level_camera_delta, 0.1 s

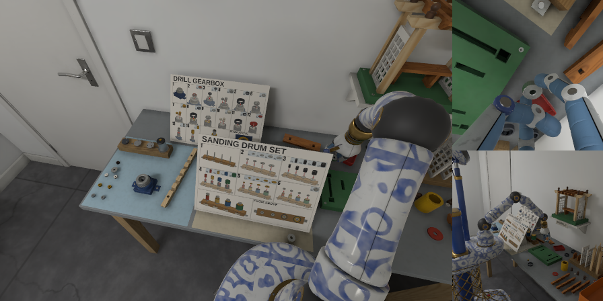R 430 689 513, 2 99 17, 14 -17 98, 31, tips 0 29 102, 18 9 150, -20 9 151. Base. Camera 780, 0 78 63, 100 0 0

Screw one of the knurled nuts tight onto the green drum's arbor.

R500484497499500500485t500500500i491498497m509499498 B500500500
